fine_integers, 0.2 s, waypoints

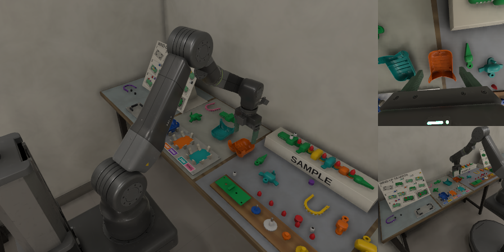R 649 46 91, 0 0 -100, -2 -100 0, 91. Base. Camera -70 -513 815, 47 64 -61, 80 -61 -1
64907,4610,9122,-31367,281,16,9118,0,0,0

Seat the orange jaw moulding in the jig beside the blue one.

64951,4562,8817,-31385,256,-27,9118,5,-1,-1
